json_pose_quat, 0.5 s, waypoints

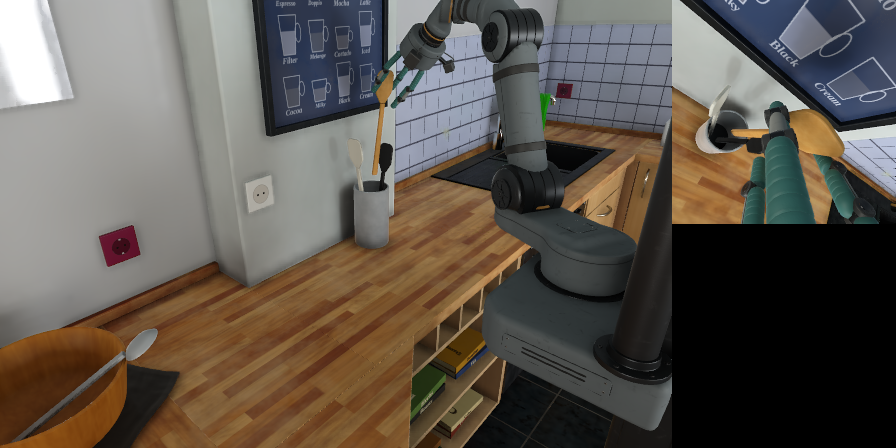R 695 -252 478, 70 -6 -72, 71 -10 70, 63. Base. Camera -132 765 686, 65 -63 -42, -71 -71 -4
{"arm": {"position": [0.695, -0.252, 0.478], "rotation": [0.274, 0.696, 0.611, 0.259], "gripper": 0.063}, "base": [0.000, 0.000, 0.000]}

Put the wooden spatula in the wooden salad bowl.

{"arm": {"position": [0.683, -0.233, 0.477], "rotation": [0.250, 0.713, 0.602, 0.258], "gripper": 0.024}}
